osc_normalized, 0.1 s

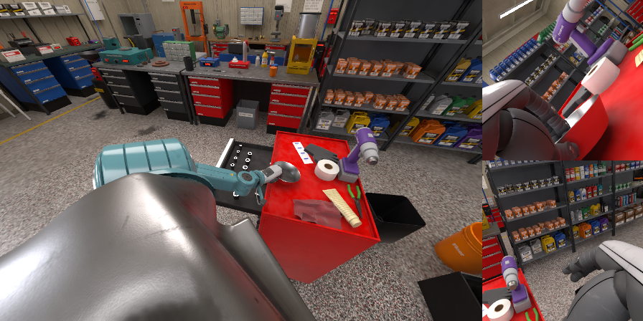R 486 -89 410, 5 77 -64, 100 -4 3, 96, tips 15 -12 123, 21 106 124, 4 106 125. L 435 391 53, 53 15 -84, -84 -5 -54, 0, tips 16 -41 123, 20 -53 124, 5 -55 125. Camera 58 71 621, 36 62 -70, 86 -50 0

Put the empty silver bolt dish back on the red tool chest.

[0.000, 0.000, 0.000, 0.000, 0.000, 0.000, -1.00, 0.000, 0.000, 0.000, 0.000, 0.000, 0.000, 0.000, 0.000, 0.000, 0.003, -0.011, -0.036, -0.041, -0.032, -0.001, 1.00, 0.000, 0.000, 0.000, 0.000, 0.000, 0.000, 0.000, 0.000, 0.000]
